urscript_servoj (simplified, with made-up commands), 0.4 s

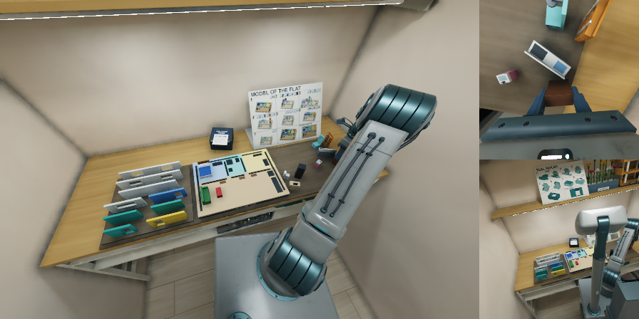R joints 44 39 1 86 -1 55 -71, 481 -397 67, 0 0 -100, 47 -88 0, 47. Torso joints 497. Base. Camera 1 143 645, 65 -6 -76, -9 -100 0
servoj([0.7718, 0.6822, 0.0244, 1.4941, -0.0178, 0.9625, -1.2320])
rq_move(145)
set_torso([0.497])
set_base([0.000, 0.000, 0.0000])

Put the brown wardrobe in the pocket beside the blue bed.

servoj([0.7711, 0.6500, 0.0255, 1.4762, -0.0171, 1.0130, -1.2311])
rq_move(164)
